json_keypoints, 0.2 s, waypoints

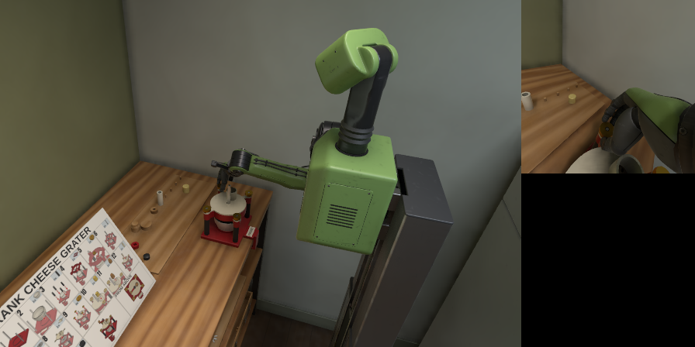R 447 -410 999, 25 4 -97, 25 -97 3, 27, tips 11 26 123, 25 67 126, 5 69 125, -10 42 56. Base. Camera 125 710 1849, 13 -82 -56, -97 -21 9
{"arm": {"points": [416.9, -414.2, 1114.9, 441.6, -387.3, 998.2, 453.3, -432.4, 999.6], "thumb": [11.3, 26.4, 123.1], "index": [24.6, 67.1, 125.6], "middle": [4.8, 69.0, 125.3], "ring": [-10.0, 42.1, 55.9]}, "base": [0.0, 0.0, 0.000]}

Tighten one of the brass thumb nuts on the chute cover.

{"arm": {"points": [416.9, -414.7, 1114.5, 439.7, -380.0, 997.5, 455.6, -441.5, 999.6], "thumb": [14.3, 15.4, 124.1], "index": [23.6, 75.0, 125.5], "middle": [5.8, 74.6, 125.2], "ring": [-10.0, 41.1, 60.9]}}
